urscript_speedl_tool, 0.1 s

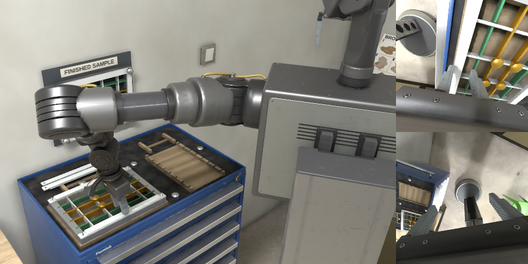R 436 353 1213, 0 100 0, 96 0 -26, 110. L -211 792 952, 13 99 12, -66 0 75, 34. Base. Camera 850, 1 49 87, 100 -3 0

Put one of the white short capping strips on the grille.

speedl(in_tool([0.000, 0.000, 0.000, 0.00, 0.00, 0.00]), a=5) # right
rq_move(0) # right
speedl(in_tool([0.011, 0.156, -0.088, 0.00, 0.00, 0.00]), a=5) # left
rq_move(177) # left
set_base([0.000, 0.000, 0.00])
